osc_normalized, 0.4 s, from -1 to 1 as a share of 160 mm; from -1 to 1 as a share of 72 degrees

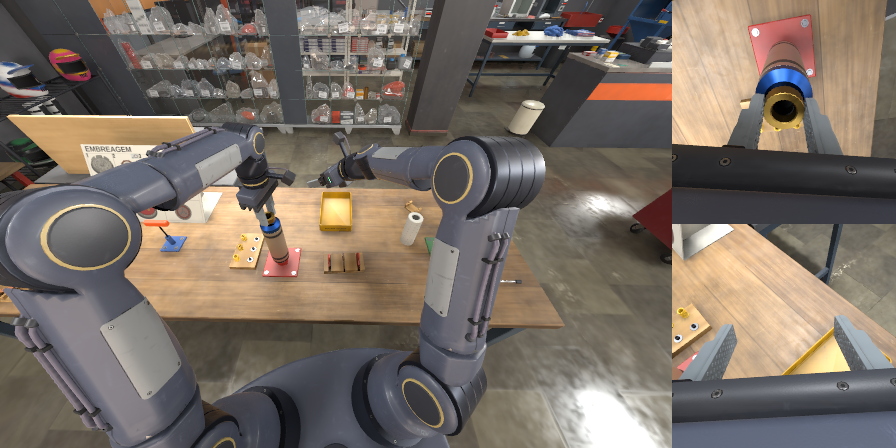R 646 -101 1048, 64 49 -59, 61 -79 0, 90. L 509 77 1043, 0 0 -100, -88 47 0, 35. Base. Head -12 49. Camera 50 -17 1499, 64 -14 -75, -22 -98 0

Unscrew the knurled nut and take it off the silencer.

[0.000, 0.000, 0.000, 0.000, 0.000, 0.000, -0.64, 0.001, -0.001, 0.002, -0.002, 0.006, 0.661, 1.00, 0.000, 0.000, 0.000, 0.000, 0.000]
